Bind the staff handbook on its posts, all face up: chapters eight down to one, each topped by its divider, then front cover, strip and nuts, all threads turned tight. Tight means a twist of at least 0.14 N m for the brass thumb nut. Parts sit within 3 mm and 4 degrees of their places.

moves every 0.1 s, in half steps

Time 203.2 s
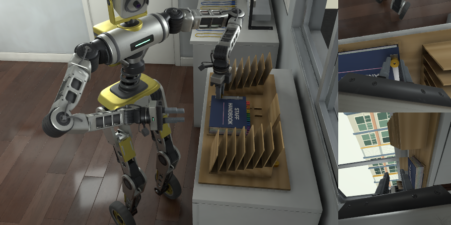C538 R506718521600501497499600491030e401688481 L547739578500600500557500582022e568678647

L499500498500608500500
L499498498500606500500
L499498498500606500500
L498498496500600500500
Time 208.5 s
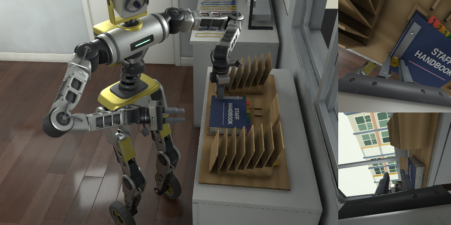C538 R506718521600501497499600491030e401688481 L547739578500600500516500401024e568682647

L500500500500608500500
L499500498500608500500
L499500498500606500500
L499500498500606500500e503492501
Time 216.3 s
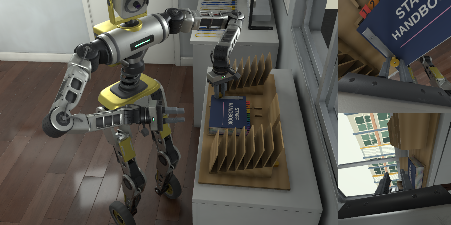C538 R506718521600501497499600491030e401688481 L547739578500600501407501462024e568681647

L499500498498606501500
L499500498498606501500
L497500499498608501500e501490502
L497500499500608500500
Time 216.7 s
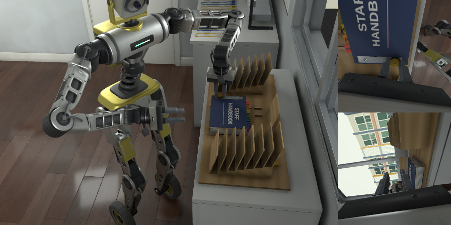C538 R506718521600501497499600491030e401688481 L547739578501600500409501542024e568679647

L497500497501608502500
L497500497501608502500
L497500499498608501500
L497500499499608503500
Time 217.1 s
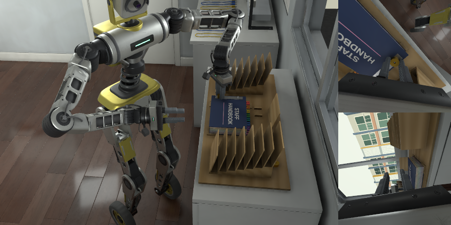C538 R506718521600501497499600491030e401688481 L547739578501600500469501595024e568679647

L497500499501608502500
L497500499500608500500e502490495
L497500499500608500500
L497498499500608500500
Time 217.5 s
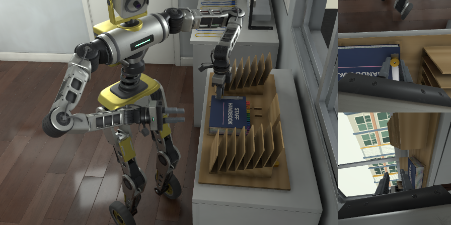C538 R506718521600501497499600491030e401688481 L547739578500600500549500587024e568677647

L496498500501608502500
L497498499501608502500
L497498499500608500500
L498498501500606500500
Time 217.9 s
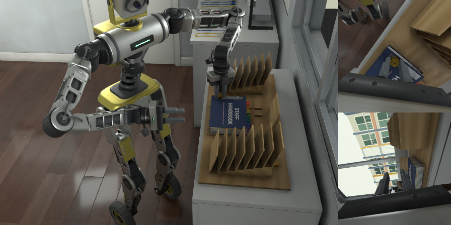C538 R506718521600501497499600491030e401688481 L547739578500600500597500524024e569677647

L498498501500582500500
L498498501500540500500
L498498501500510500510
L498498501500500500507
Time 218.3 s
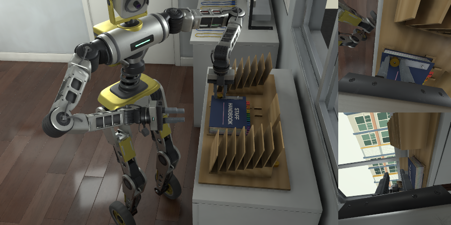C538 R506718521600501497499600491030e401688481 L547739578500600500599500486034e569677647

hold
hold
hold
hold
L500500500500454500500e501496502
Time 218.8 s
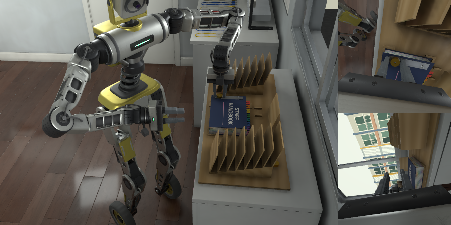C538 R506718521600501497499600491030e401688481 L547739578500600500599500486031e569677647

L500500500500410500500
L500500500500396500500
L500502500500394500500
L500500500500394500500
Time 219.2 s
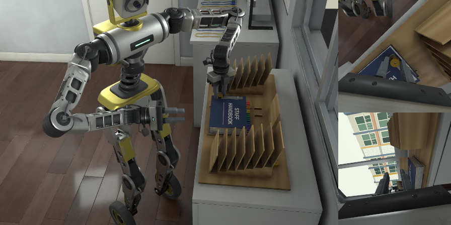C538 R506718521600501497499600491030e401688481 L547739578500600500582500557031e568678647

L499500498500394500500
L500500500500394500500e501498502
L500500500500394500500
L500500500500394500500
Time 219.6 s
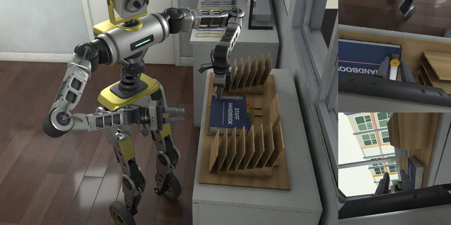C538 R506718521600501497499600491030e401688481 L547739578500600500515500599031e568678647

L500500500500394500500
L500500500500392500500
L500500500500394500500
L500500500500394500500e500500500
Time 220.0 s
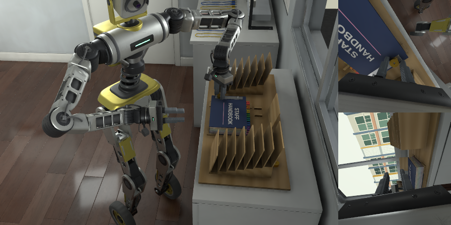C538 R506718521600501497499600491030e401688481 L547739578500600500439500579031e568680647

L500500500500394500500
L500500500500394500500
L500500500500394500500
L500500500500394500500
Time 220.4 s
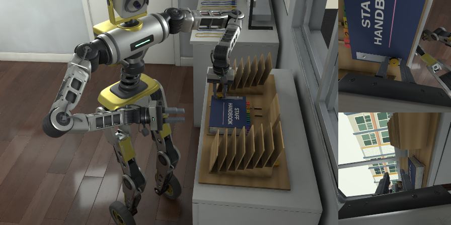C538 R506718521600501497499600491030e401688481 L547739578500600500402500520031e568680647

L500500500499400498500
L500500500500438500500
L500500500500480500500
hold
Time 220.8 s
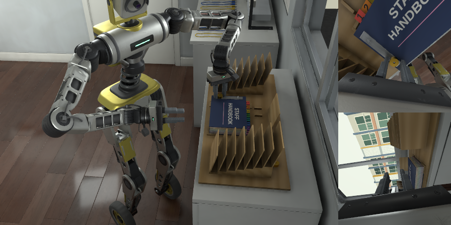C538 R506718521600501497499600491030e401688481 L547739578500600500407500463031e568681647

L500500500
L500500500500500500469
hold
hold
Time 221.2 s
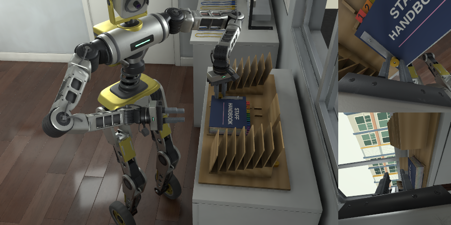C538 R506718521600501497499600491030e401688481 L547739578500600500407500462024e568681647

hold
L497500499500508500500
L497500499500546500500e502490495
L497500499501588502500
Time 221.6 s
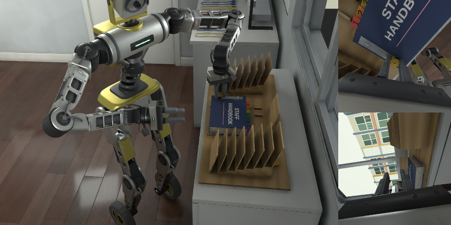C538 R506718521600501497499600491030e401688481 L547739578501600500401501485024e568680647

L497500499501606502500
L497500499500608500500
L497500499498608501500
L497500499501610502500
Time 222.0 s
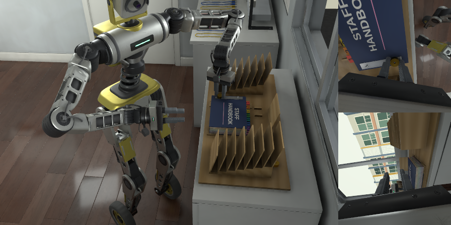C538 R506718521600501497499600491030e401688481 L547739578500600500415500553024e568679647

L497500499500610500500
L497500499500610500500
L497500499501610502500e503492501
L497500499501608502500
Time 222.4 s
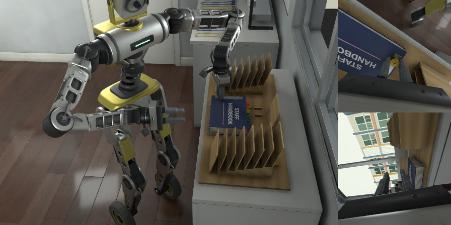C538 R506718521600501497499600491030e401688481 L547739578501600500492500600024e568679647

L497500499501608502500
L497500499501610502500
L497500499500610500500
L501500497498608501500
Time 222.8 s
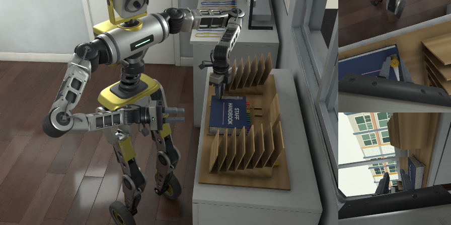C538 R506718521600501497499600491030e401688481 L547739578500600500568500574023e568678647

L501498497498608501500e501490502
L499498498500602500500
L497500499500566500500
L497500499500524500506
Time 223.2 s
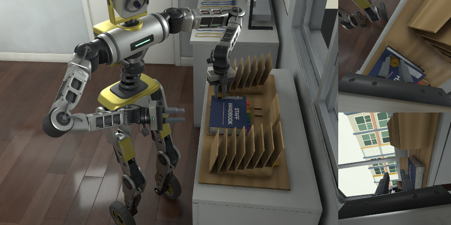C538 R506718521600501497499600491030e401688481 L547739578500600500597500524026e569677646

hold
hold
hold
L500480500
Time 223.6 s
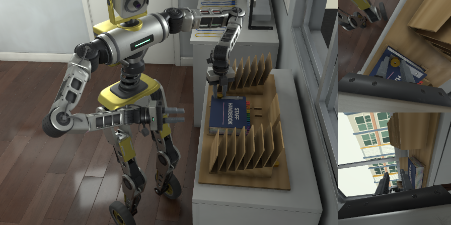C538 R506718521600501497499600491030e401688481 L546739578500600500597500523031e569677646

L500456500500500500505
L502432499
L502414499
L500408500
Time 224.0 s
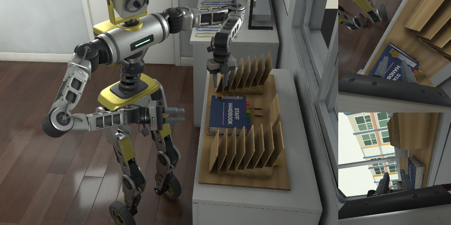C538 R506718521600501497499600491030e401688481 L547722578500600500597500523036e569673646

L500412500
L500432500
Re500500500 L500454500e501478497
L500476500
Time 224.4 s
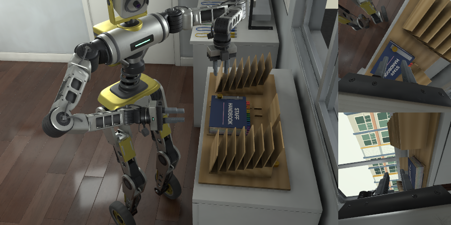C538 R506718521600501497499600491030e401688481 L547708578500600500597500523036e570667645

hold
hold
hold
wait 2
B500500495
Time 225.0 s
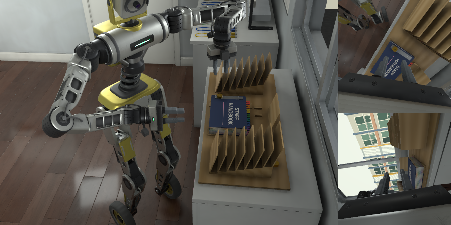C538 R506718521600501497499600491030e401688481 L547708578500600500597500523036e570667645

B500500486
B500500475
R497500499 B500500465
L499500498 B500500456
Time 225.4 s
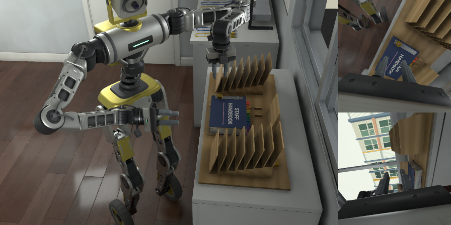C538 R499718516599501488498600491030e392688485 L544708569500600500599500515036e573667636

B500500448
B500500441
B500500435
B500500430
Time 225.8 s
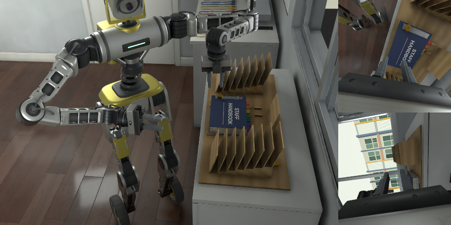C538 R485718509596501472497600492030e373688496 L539708554500600500600500498036e578667613

B500500426
B500500423
L499500498 B500500422
B500500423
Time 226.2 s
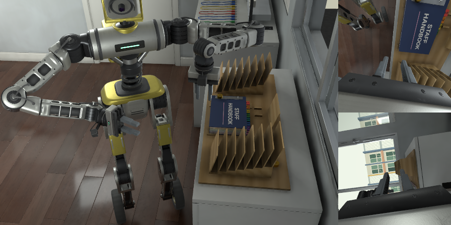C538 R460718503585501447495600493030e351688517 L524708531500600500596500472036e577667582

B500500424
R500500500 B500500427
B500500432
L501500502 B500500438
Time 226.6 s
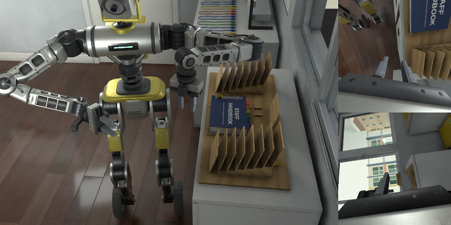C538 R441718502573501432493600494030e335688541 L509708518500600500589500454036e571667553

B500500444
B500500452
B500500461
B500500470
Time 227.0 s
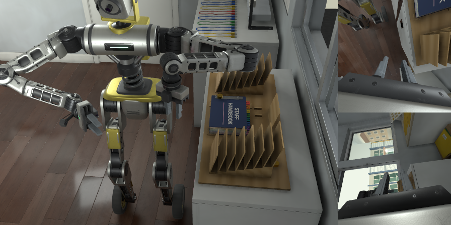C538 R426718504561501421493600495030e328688559 L495708509500600500580500440036e562667535

R502500499 B500500480
L503500501 B500500490
R502500499 B505500498
B517500501
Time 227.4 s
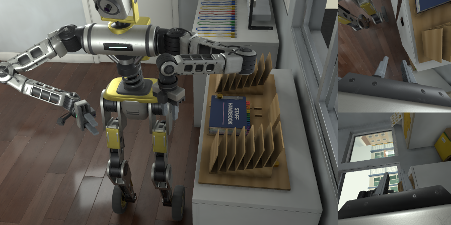C538 R423718504559501419492600495030e327688563 L493708507500600500578500438036e560667530

B532500500
B544500500
B552500500
B554500500
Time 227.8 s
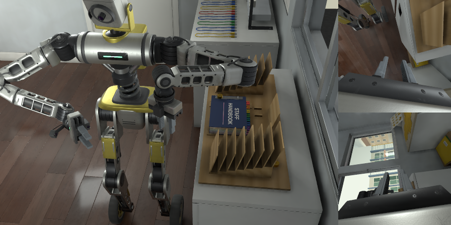C538 R421718487559501419492600496030e324688545 L490708490500600500578500438036e557667513

B551500500
B542500500
B528500500
B512500500
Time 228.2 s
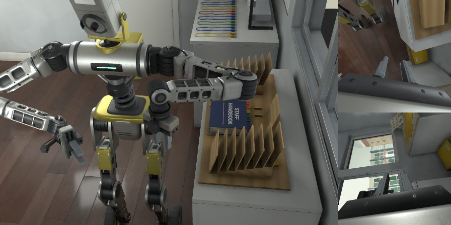C538 R417718467559501419493600496030e321688526 L487709470500600501578500438036e554667494

hold
hold
hold
hold
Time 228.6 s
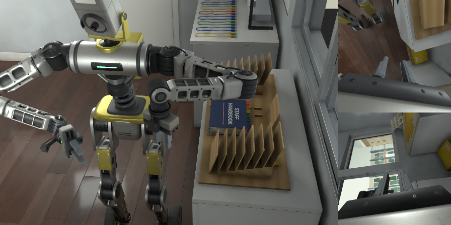C538 R418718468559501419492600496030e321688526 L487708471500600500578500438036e554667494

hold
hold
L523502497
L548504494502500499500
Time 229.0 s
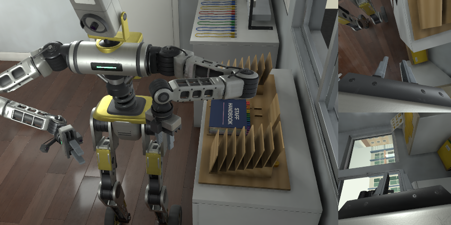C538 R417718468559501419493600496030e321688526 L491709470500600500578500438036e555667496

L575504496504492500500
L592502496504480500500
L599500502504464500500
L600496508505450502500
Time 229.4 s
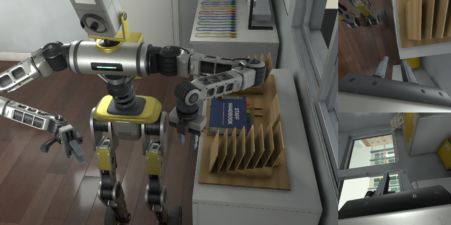C538 R418718468559501419492600496030e321688526 L511709470499600504589503455036e564667512

L598496509507440501500
L600496508507436501500
L600496508507436501500
L598494509507438501500
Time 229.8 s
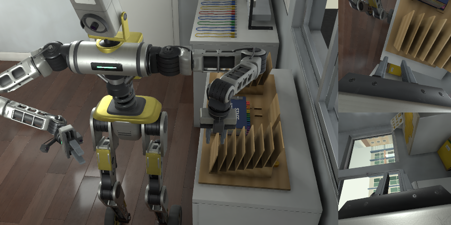C538 R418718468559501419492600495030e321688526 L533708472494600508600506503036e569666529

L598494509507438501500
L598496509507436501500e503502542
L598496509507436501500e502506534
L600496508505438502500
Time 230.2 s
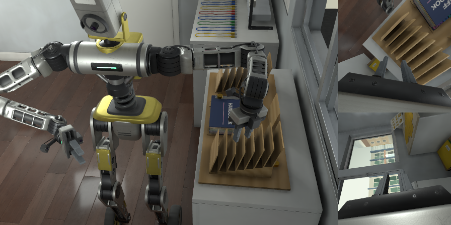C538 R418718468559501419492600496030e321688526 L552707474489599509589506545036e569666539

L600496508507438501500
L597494507507436501500
L596496506507436501500
L597498507507438501500
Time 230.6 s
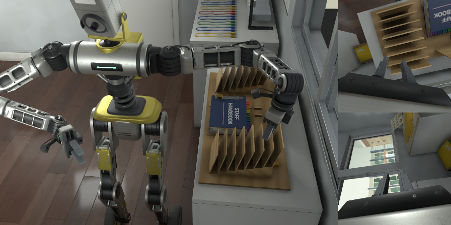C538 R417718468559501419492600496030e321688526 L577706476482598507552504585036e569665541

L590506506504444500500
L581518506504450500500
L569534507504460498500
L556552508504468498500
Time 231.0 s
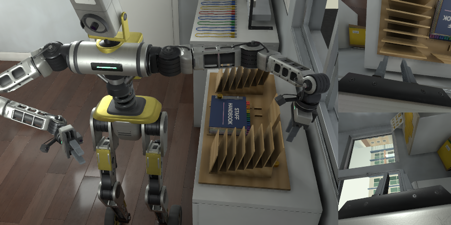C538 R418718468559501419492600496030e321688526 L594711478479598503519501598036e569665538

Re502500499 L542568510501476497500e501508497
L531582510500484496500e503510501
L525590511500490496500
L518592512500494496500
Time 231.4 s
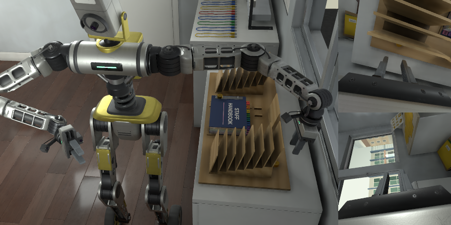C538 R418718468559501419492600496030e321688526 L601730480481598502507499600036e569666537

L513574510498496496500
L510550507498498496500
L506526504
hold
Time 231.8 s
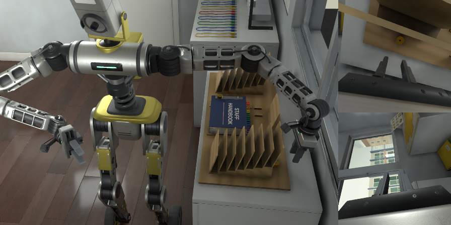C538 R418718468559501419492600496030e321688526 L603740482483599501505500600036e569667536

hold
hold
L487504501501500508500
L473512503501500517500
L459518505502500523500
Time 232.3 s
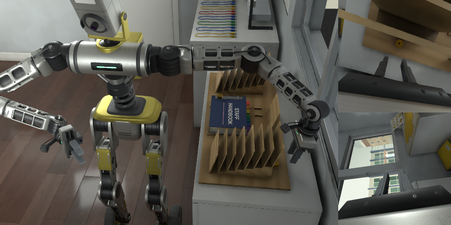C538 R418718468559501419492600496030e321688526 L600741482477597501505500600036e569667535

L451522508501498528500
L455522507501500528500
L461520506502500523500
L471524504499500513500
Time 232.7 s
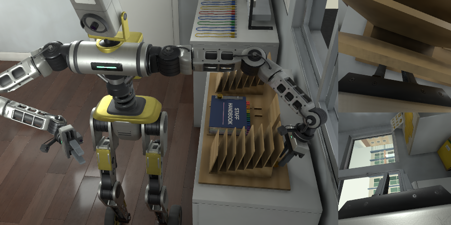C538 R418718468559501419492600496030e321688526 L590746483458591502505500600036e569668532

L481528502500500504500
L489518500
L497506499500500500464
hold
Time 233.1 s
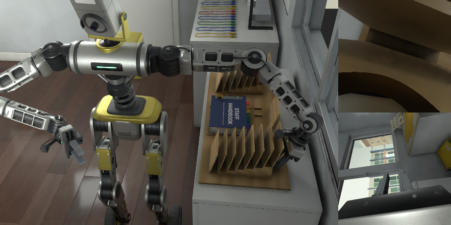C538 R418718468559501419492600496030e321688526 L588749484456590502505500600022e569669531

hold
hold
L502496499
L513478499499500498500
L525456498499500494500
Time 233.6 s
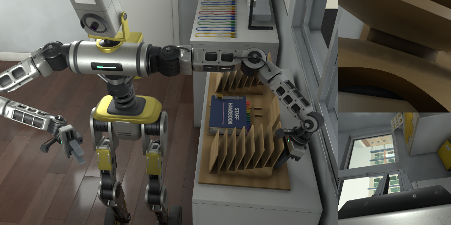C538 R418718468559501419492600496030e321688526 L589747484457590502505500600022e569668532

L539436494500500480500
L549420492499502468500
L538406496499504472500e503494536
L520400500499506483500e500496524
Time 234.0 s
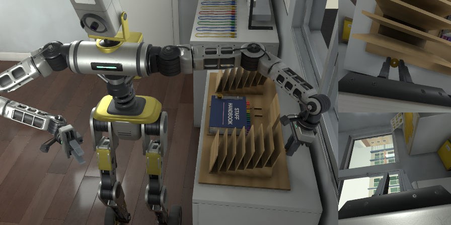C538 R418718468559501419492600495030e321688526 L597733482472596502506500600022e569666539

L503402501499510492500e500496515
L491408504500512496500
L473424508501516497500
L455446513503522501500
